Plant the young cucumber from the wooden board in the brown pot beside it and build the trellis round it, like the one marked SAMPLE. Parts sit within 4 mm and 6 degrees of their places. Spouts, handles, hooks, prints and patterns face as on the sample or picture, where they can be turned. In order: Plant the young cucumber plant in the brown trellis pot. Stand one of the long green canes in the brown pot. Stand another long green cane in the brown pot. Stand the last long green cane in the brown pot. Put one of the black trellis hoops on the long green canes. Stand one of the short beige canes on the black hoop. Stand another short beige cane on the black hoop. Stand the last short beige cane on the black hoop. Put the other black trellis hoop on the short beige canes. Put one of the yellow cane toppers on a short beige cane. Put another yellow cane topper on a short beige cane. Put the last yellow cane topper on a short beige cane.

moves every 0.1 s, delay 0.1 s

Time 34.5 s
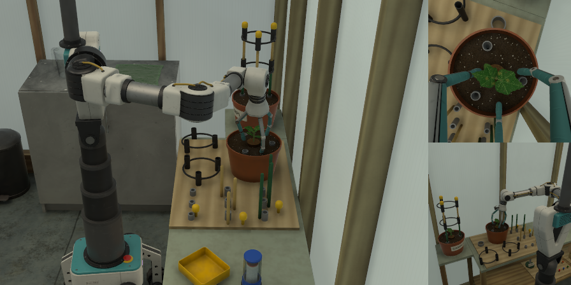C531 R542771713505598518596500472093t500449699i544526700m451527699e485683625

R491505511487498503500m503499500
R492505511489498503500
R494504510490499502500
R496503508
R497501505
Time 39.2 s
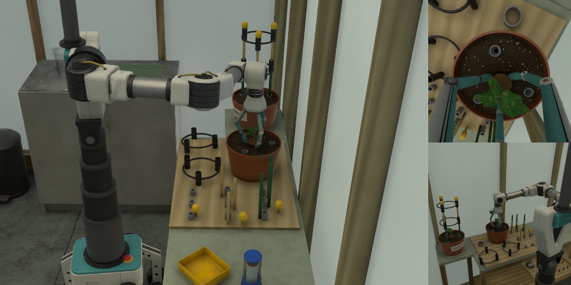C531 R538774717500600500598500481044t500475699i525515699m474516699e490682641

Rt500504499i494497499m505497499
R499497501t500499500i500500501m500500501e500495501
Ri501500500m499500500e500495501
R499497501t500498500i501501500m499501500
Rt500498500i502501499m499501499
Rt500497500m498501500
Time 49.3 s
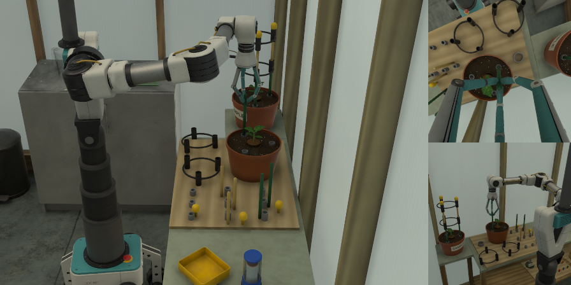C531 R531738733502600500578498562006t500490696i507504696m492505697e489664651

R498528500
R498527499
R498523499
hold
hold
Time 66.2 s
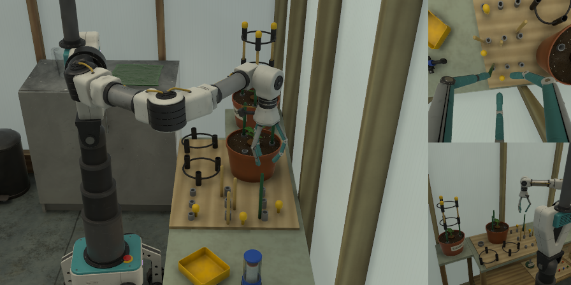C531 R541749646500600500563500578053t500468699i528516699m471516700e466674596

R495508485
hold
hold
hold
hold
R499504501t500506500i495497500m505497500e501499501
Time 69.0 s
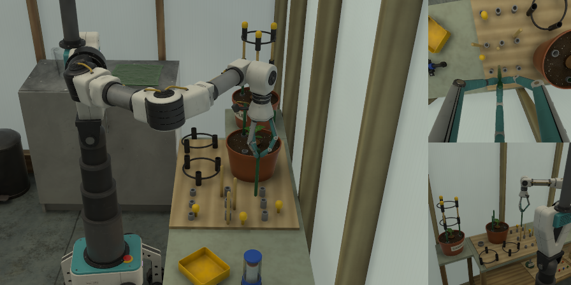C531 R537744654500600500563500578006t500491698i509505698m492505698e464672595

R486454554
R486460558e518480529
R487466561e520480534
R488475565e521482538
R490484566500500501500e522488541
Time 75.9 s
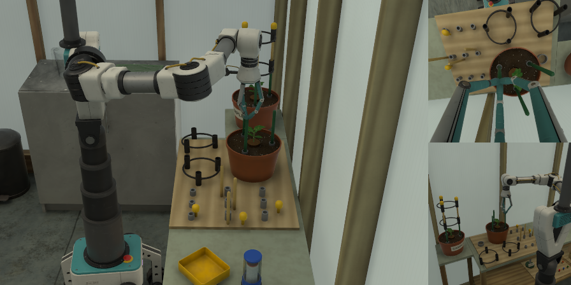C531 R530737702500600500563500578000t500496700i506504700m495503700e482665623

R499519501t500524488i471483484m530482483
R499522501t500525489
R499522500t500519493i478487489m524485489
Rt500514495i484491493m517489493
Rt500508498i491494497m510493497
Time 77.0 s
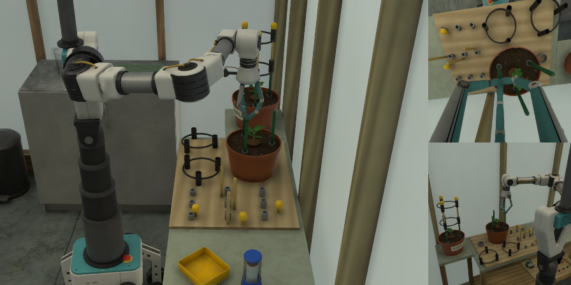C531 R530738702501600500563499578007t500496698i512507702m490507702e482666624

R498499500t500437492i547527492
Rt500475493e498493498
R496487501t500490497
R497484502t500499500
R497477503
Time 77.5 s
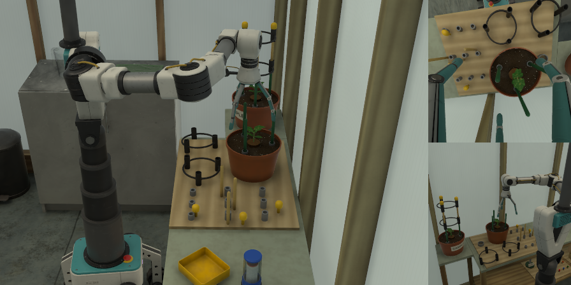C531 R530738702500600500563500578175t500403699i583548700m417548700e482665623

R494472506
R487474513
R481481519
R475491525499500499500
R471499530499501499500e504494515
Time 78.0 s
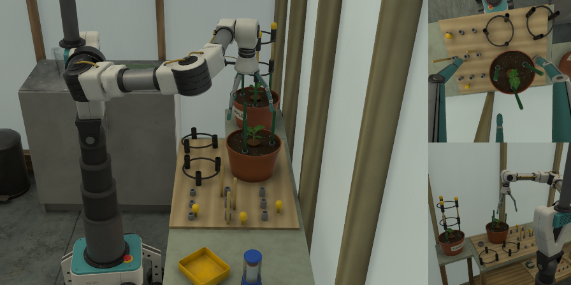C531 R527729705500600500563500578175t500403700i583548700m417548700e482660625

R466509536498501499500e506496520
R463518540498501499500e508500525
R461527543498501500500e510506529
R461534544498502500500e511510533
R462540543498502500500
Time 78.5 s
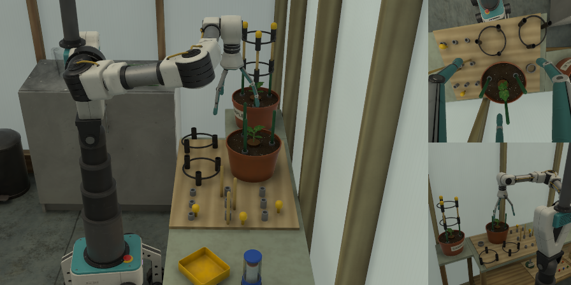C531 R515733719501600497563501577175t500403700i583548700m417548700e485659634

R463543542498502499500
R465545541498501499500
R466547540498501499500
R468548540498501499500
R470549540498502499500e505523546
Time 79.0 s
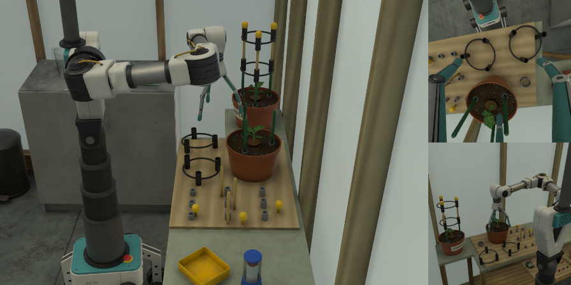C531 R502750735502600494565503576175t500403700i583548700m417548700e489666650

R472550540498502499500
R473550540498501499500
R474551541498501499500
R475550540498501499500
R478546538
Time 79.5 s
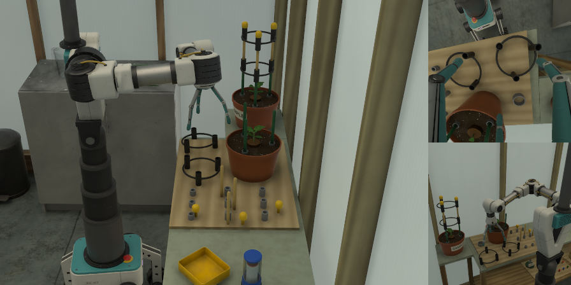C531 R491770751503599490567506574175t500403700i583548700m417548700e491676669

R481541534499501499500
R486532527
R490523519
R494513512
hold
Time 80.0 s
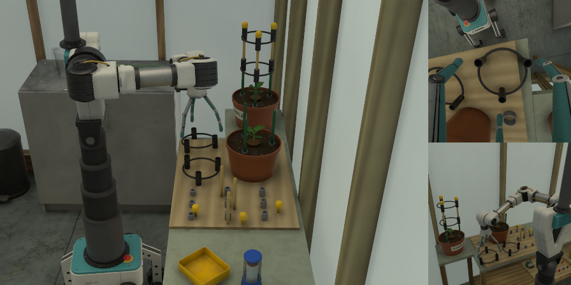C531 R485786764503599488568507573175t500403700i583548700m417548700e489687685

hold
hold
hold
R499503500
R500508499
R501514498e499506501
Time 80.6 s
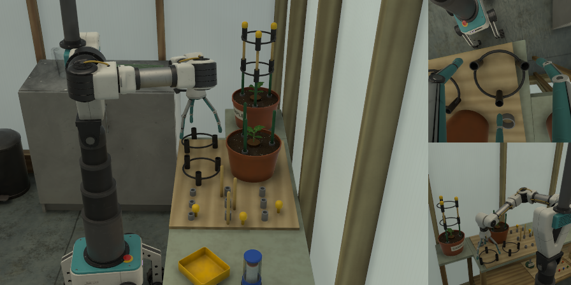C531 R484788765503599489568506573175t500403700i583548700m417548700e488688686

R501518498
R500518498
R499516498
R500510499
hold
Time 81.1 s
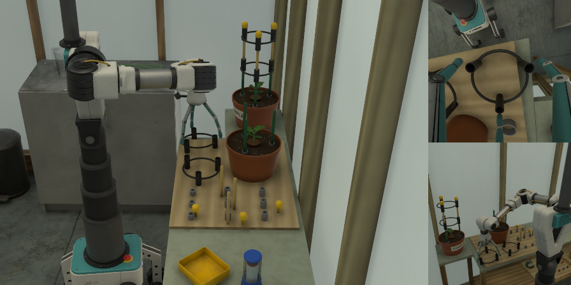C531 R485795764503599488568506573175t500403700i583548700m417548700e488691686

hold
hold
hold
R499501501t500505500i496498500m504498500
R499502501
Rt500504500i497498500
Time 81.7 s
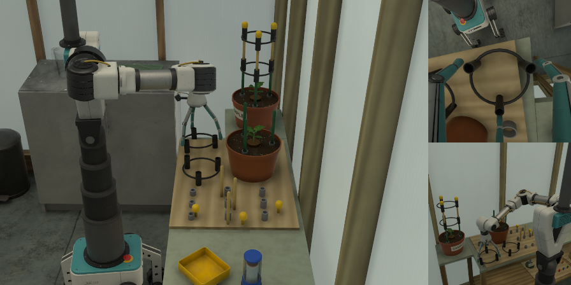C531 R485796764503599489568506573173t500407700i581547700m420546700e488692686

Rt500504500i497498500m503498500
Rt500504500i497498500
Rt500504500i497498500m503498500
Rt500499500i497498500m499501500
Rt500503501i496498501m504498501
Rt500510502i489494503m512493503
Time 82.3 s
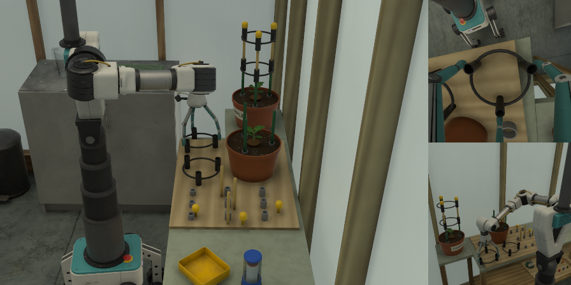C531 R485797764503599489568506573165t500412699i577544700m423545700e488693686

R499498500t500516503i482490504m520489504
R499492500i480489504m520488504
R500484500
R501471500m519487504
R503458498501499500500
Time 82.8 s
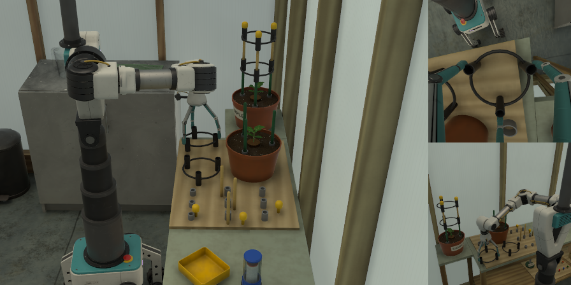C531 R485794764503599489568506573161t500414700i575543700m424545700e488692686

R508446496501498500500e505466485
R512438493501497500500
R517434490501497501500
R521433488502496501500
R524434486502496501500
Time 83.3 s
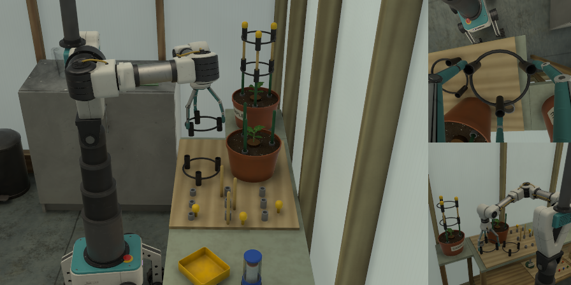C531 R490772761504599491566505575161t500414700i575543700m424545700e490679680

R527435484502496501500
R530437483502496501500e499467474
R533438481502496501500e498469473
R535440480502496501500
R536442478501496501500
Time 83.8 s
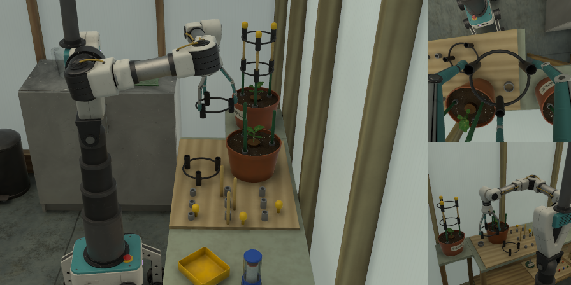C531 R501747754503600494561503579161t500414700i575543700m424545700e490666668

R539447474501496501500
R541453469502496501500
R544464462502496501500
R546475455502496501500
R547485451502496501500e498501465
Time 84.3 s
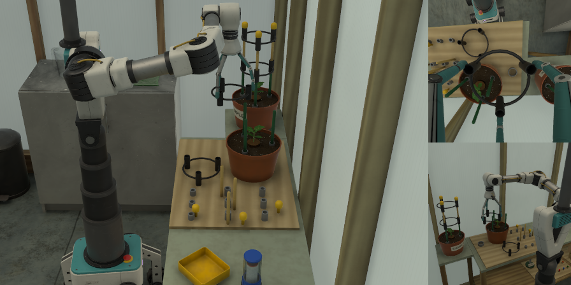C531 R518728742501600497556502583161t500414700i575543700m424545700e489659657

R546491449e498503467
R543495452501497500500e497503470
R538496457i481490504m520487505
R529498466501498500500
R521498476
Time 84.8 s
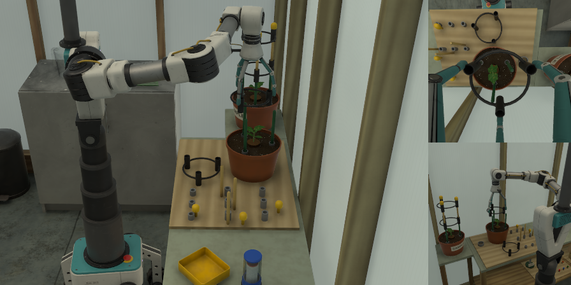C531 R535725722500600500553500585161t500414700i574543700m424545700e488660645

R512498486
hold
R501499499499500499500
hold
hold
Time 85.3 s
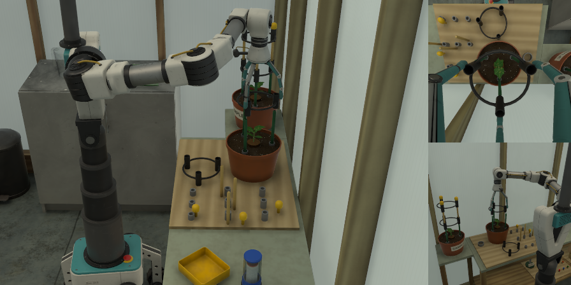C531 R540725717500600500552500585161t500414700i574543700m424545700e487661641

hold
R497502501500499500500t500516503i478488504m524485505
R496506501t500520504i473485505m530482505
R496510501t500521504i472485505
R497511501m531482505
R498511501t500521503
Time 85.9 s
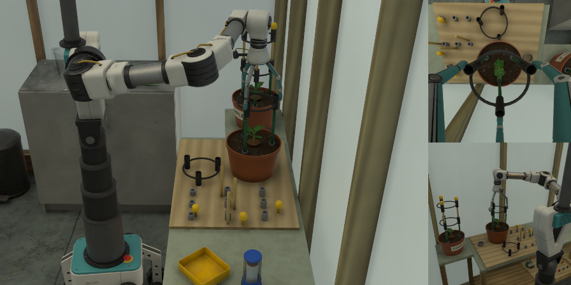C531 R539727717500600500551500586160t500415700i574543701m424545700e487662641

R498511500
R498512500
R498515500i471484504m530481505
R498518499501501500500
R498516499
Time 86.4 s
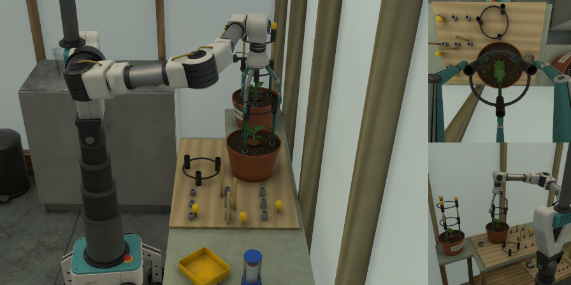C531 R539731717500600499551501586160t500416700i574544701m424546700e488664641

R498515499
R498513500
hold
R498507500
hold
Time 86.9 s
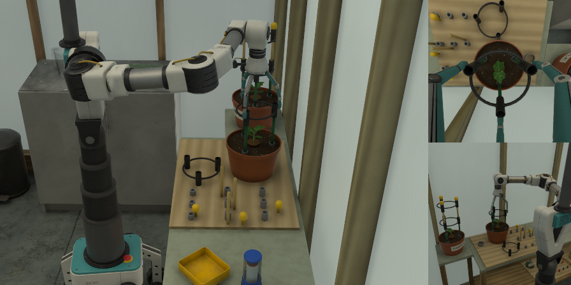C531 R539735717501600501552499585160t500416700i574544700m424546700e488667639

hold
R498503500t500510502i486492503m515490504
R498499500t500501500i500500501m500500501
Rt500499500i501500500m499500500
R498498501t500498500i501500500m499500500
R498492501t500498500i501500500m499500500e499494501
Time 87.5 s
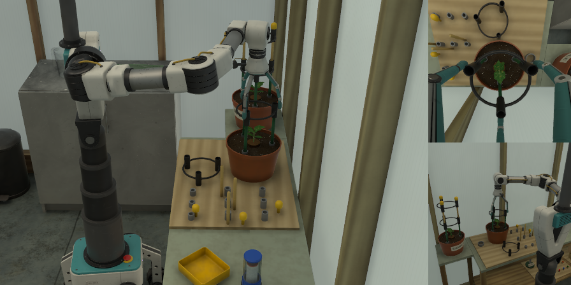C531 R539735716500600501552499585164t500414700i576545700m422548700e488667639

R498486501t500497500i502501500m498500500e499491502
R498480501t500491500i505503500m496501500e498489501
R498480501i505502500m496501500
R499484502t500495500i504501500m497500500
hold
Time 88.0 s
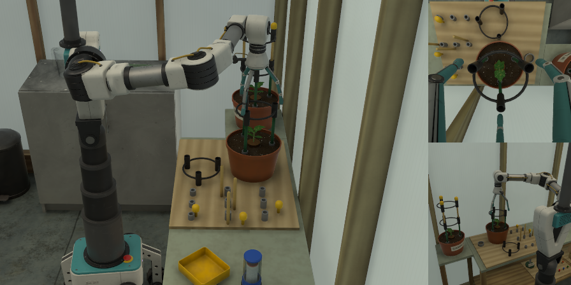C531 R538730716500600500552500585175t500405700i582548700m417549699e487664640

R499496501t500499500
hold
hold
R495496495t500506500i495497500m505497500
R490494488t500512500i490495500m510494500
R483493476t500512500i491495500m510494500
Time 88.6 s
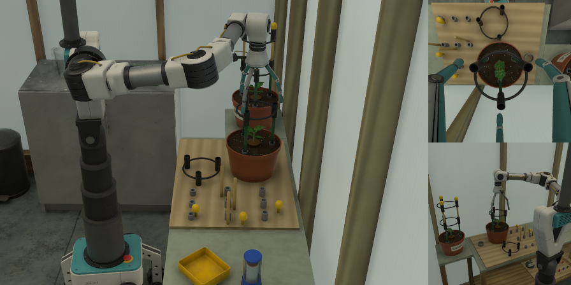C531 R538728716500600500552500585172t500408700i580546700m420546700e487663640

R476494465t500511500i491495500m510494500
R470500455t500511500i491494500m510494500
R465509449t500511500i491495500m510494500e479506442
R464522448500500501500t500511500i491495500m510494500e476511441
R464532449t500511500i491495500m510494500
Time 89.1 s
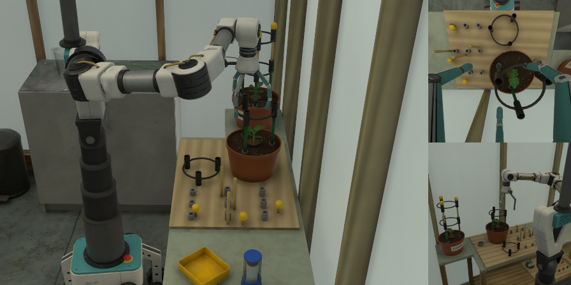C531 R528729700501600500552499585133t500428700i564537700m438536700e482663623

R466542453t500511500i491495500m510494500
R468548458t500511500i491495500m510494500
R470553462t500511500i491494500m510494500
R472555466t500511500i491494500m510494500
R475554470t500512500i490494500m510494500e478526469
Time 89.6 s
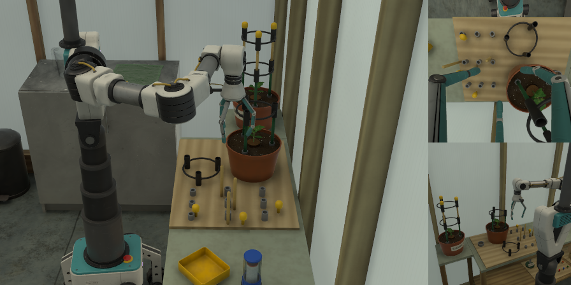C531 R515747682500600500552500585096t500447700i549528700m454527700e471671603

R478549475t500512500i490495500m510494500e479522474
R483539482t500512500i490494500m510494500e485517482
R487529488t500511500i490494500m510494500
R492517493t500505500i490494500m505498500
Rt500503500i495497500m504498500
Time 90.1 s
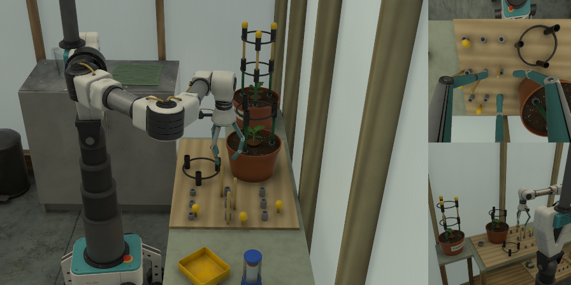C531 R508764673500600500552500585059t500466700i533519700m470517700e464680594

Rt500503499i498499499m503498499
Rt500501500i498499500m501499500
hold
hold
R499505501t500506500i496498500m505497500
R499511501t500512500i491495500m510494500
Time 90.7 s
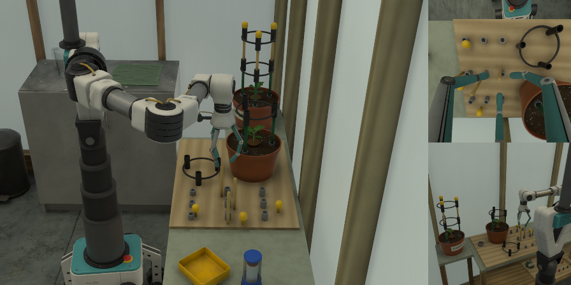C531 R507766673500600500552500585052t500467700i528516700m472516700e464681593

R499521501t500513500i489494500m511494500
R499527501t500513500i489494500m511494500
R499527501t500512500i489493500m511494500
R498523501t500504498i495497498m505497498
Rt500510496i487492495m512493495
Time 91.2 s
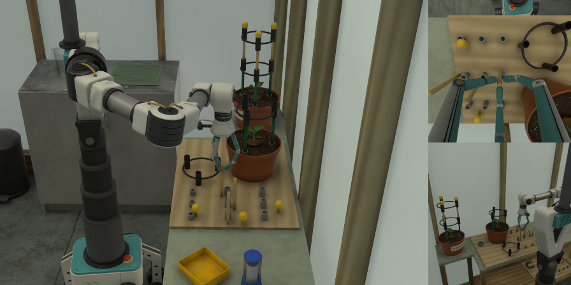C531 R507775673500600500552500585013t500488700i512507700m489507700e464685594

R498507501t500501500i499500500m500499500
Rt500506499i492496498m507496498
Rt500513496i484491494m516491494
Rt500518493i477486489m523487489
hold
hold
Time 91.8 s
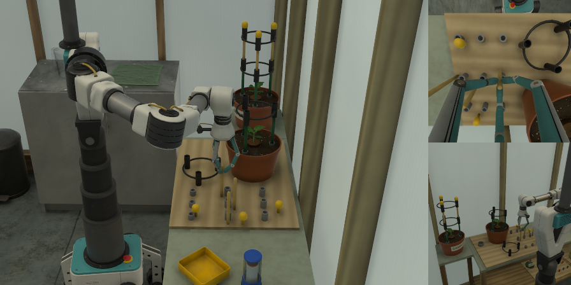C531 R507777673500600500552500585006t500491698i508505698m491505698e464686594

R499499501499500500500
R499494501i479487490
R499486501
R498472503e498487498
R497459506e499480499
R496448512e502475502
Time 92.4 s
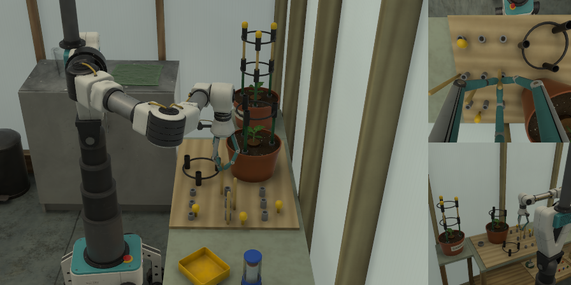C531 R507772673500600500552500585006t500491698i508505698m491505698e464685594

R495441517500499500500
R494437523
R494436528
R494437532
R495438535500499500500e514467525
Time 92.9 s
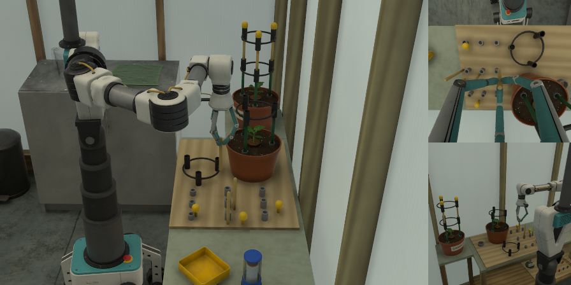C531 R506749681500600500552500586006t500491698i508505698m491505698e467675597

R497440538
R499441540
R501443542500499501500
R505445543
R510447545500499500500
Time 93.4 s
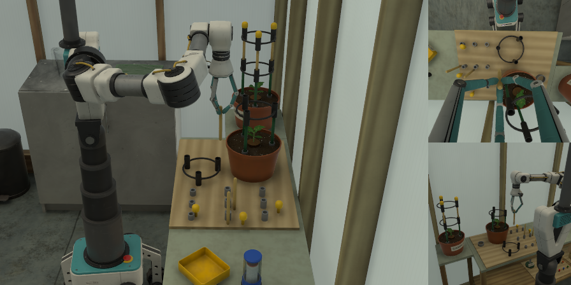C531 R506726696500600500551500586006t500491698i508505698m491505698e474662609

R515449547500499500500
R520453548e513475549
R525457549500499500500e512477553
R531464550i478488490e512482557
R535470549500499499500e511487558
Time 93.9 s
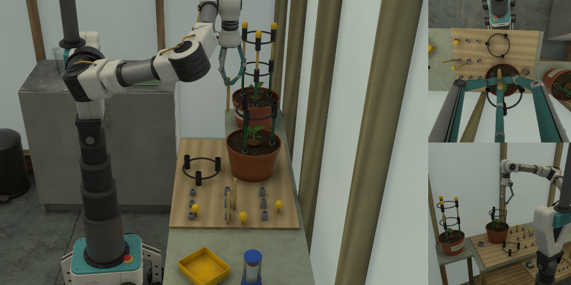C531 R514707714499600500550501587006t500491698i508505698m491505698e480651629

R536478546e509492556
R533484541
R526490532
R519494524
R511497514
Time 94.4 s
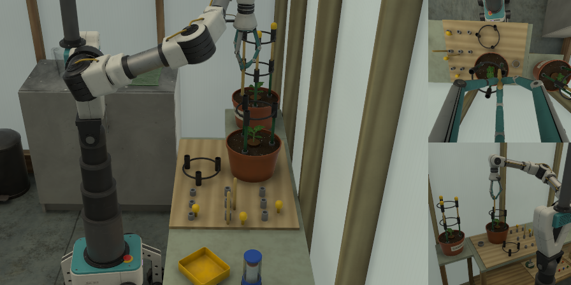C531 R528700730499600500549501587006t500491698i508505698m491505698e484647651

R505498507
hold
hold
hold
R499504501501500500500i477487489m524487489
R499509501
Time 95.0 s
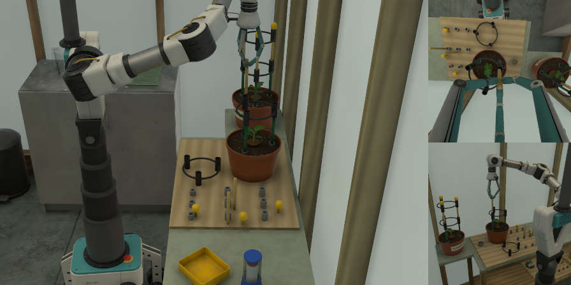C531 R531699732500600500549500587006t500491698i508505698m491505698e485647655

R499512500
R498513500501500500500
R498513501
R498513501
R498514501
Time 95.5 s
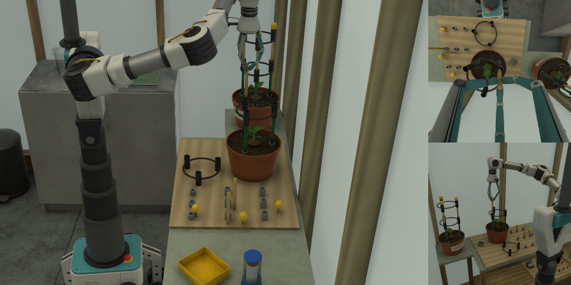C531 R531704732500600501549499587006t500491698i508505698m492505698e486650653

R497516500
R498520500
R499523500t500517493i477486489m523486489e503509496
hold
hold
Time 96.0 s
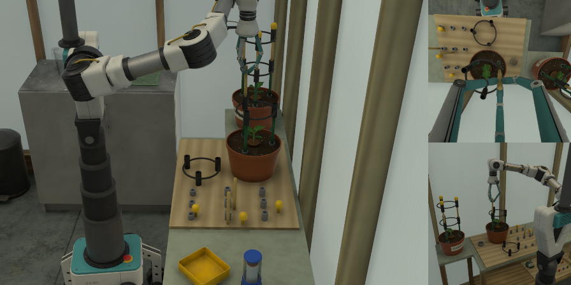C531 R530707732501600502549498587006t500492698i508505698m492506698e486652652

R499512501
hold
hold
hold
R499513500
